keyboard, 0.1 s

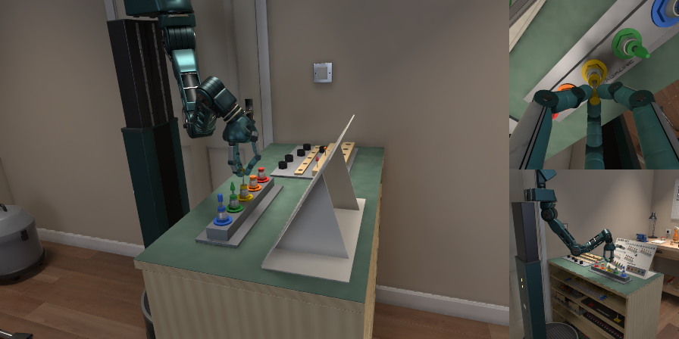R -57 343 967, -1 100 0, -100 -1 6, 6, tips 0 -11 152, 11 6 152, -10 5 152. Base. Camera 1332, -2 33 94, 100 7 0

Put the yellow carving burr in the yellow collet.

> f4 x6
